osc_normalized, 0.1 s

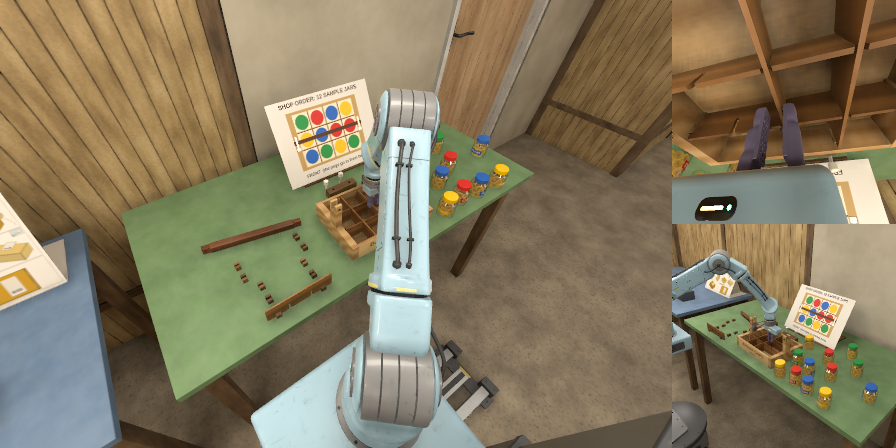R 519 -358 66, 0 0 -100, 6 100 0, 16. Base. Camera 5 140 752, 55 -38 -75, -57 -82 0

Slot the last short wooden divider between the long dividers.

[-0.030, 0.079, 0.069, 0.000, -0.001, -0.088, 0.48, 0.000, 0.000, 0.000]
